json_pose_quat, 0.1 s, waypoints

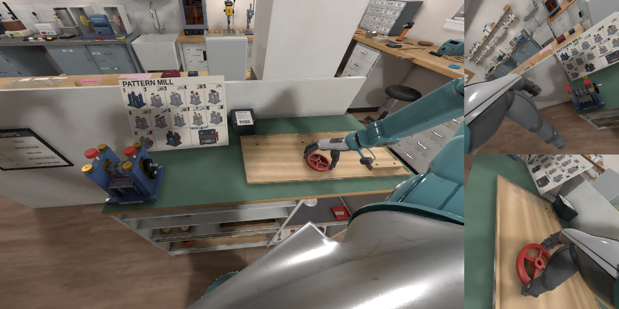R 306 -557 885, 0 0 -100, 94 35 0, 85, tips 15 -3 124, 24 97 125, 7 97 125. L 413 230 1322, 0 0 -100, -100 0 0, 96, tips 15 12 123, 21 -106 124, 4 -106 125. Base. Head -30 48. Camera 129 -39 1382, 58 -34 -74, -50 -87 0
{"right": {"position": [0.306, -0.557, 0.885], "rotation": [0.003, -0.572, -0.820, -0.001], "gripper": 0.085, "thumb": [0.015, -0.003, 0.124], "index": [0.024, 0.097, 0.125], "middle": [0.007, 0.097, 0.125]}, "left": {"position": [0.413, 0.230, 1.322], "rotation": [0.000, 0.707, -0.707, 0.000], "gripper": 0.096, "thumb": [0.015, 0.012, 0.123], "index": [0.021, -0.106, 0.124], "middle": [0.004, -0.106, 0.125]}, "base": [0.000, 0.000, 0.000], "head": [-0.523, 0.836]}

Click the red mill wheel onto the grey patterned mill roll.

{"right": {"position": [0.307, -0.557, 0.885], "rotation": [0.004, -0.576, -0.817, -0.001], "gripper": 0.069, "thumb": [0.017, 0.043, 0.119], "index": [0.023, 0.074, 0.126], "middle": [0.006, 0.076, 0.124]}, "left": {"position": [0.413, 0.230, 1.323]}, "head": [-0.519, 0.837]}
